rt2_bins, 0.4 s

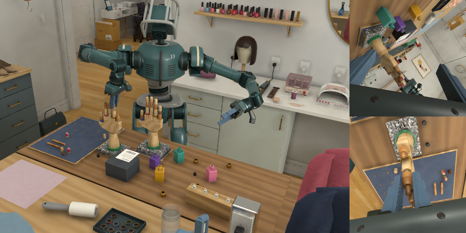R 518 -227 270, -8 -15 -98, 87 -49 0, 16. L 545 305 212, 37 -85 -38, 72 0 70, 100. Base. Camera 2016 -13 960, -89 5 -45, 4 100 3

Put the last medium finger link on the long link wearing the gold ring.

0 128 128 120 128 128 128 255 128 128 128 128 128 128 24 128 128 128
